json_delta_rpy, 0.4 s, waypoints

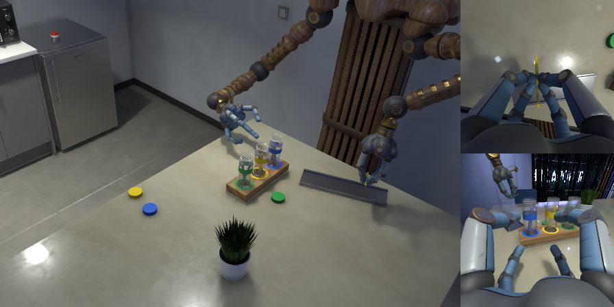R 644 -173 129, 28 96 0, 68 -20 -70, 97, tips 0 -58 179, 59 0 179, 0 58 179, -59 -1 179. L 599 359 141, 29 1 -96, 85 -47 25, 7, tips 0 14 178, 14 -1 178, 1 -13 177, -13 2 177. Base. Camera 1910 758 1123, -63 -51 -58, -66 75 6

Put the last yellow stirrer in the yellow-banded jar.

{"right": {"position": {"x": 0.4, "y": -0.6, "z": -0.5}, "thumb": {"thumb_x": 0.0, "thumb_y": -0.6, "thumb_z": -0.5}, "index": {"index_x": -0.1, "index_y": 0.5, "index_z": -0.7}, "middle": {"middle_x": 0.1, "middle_y": 0.7, "middle_z": 0.0}, "ring": {"ring_x": 0.1, "ring_y": 0.1, "ring_z": 0.1}}, "left": {"position": {"x": 77.4, "y": -84.4, "z": 53.7}, "rotation": {"roll": 2.3, "pitch": -13.6, "yaw": -4.4}, "grip": 0.00, "thumb": {"thumb_x": 0.0, "thumb_y": -7.0, "thumb_z": -4.0}, "index": {"index_x": -10.2, "index_y": 8.0, "index_z": -6.2}, "middle": {"middle_x": -5.2, "middle_y": 8.0, "middle_z": -4.2}, "ring": {"ring_x": 7.9, "ring_y": -6.0, "ring_z": -4.0}}}
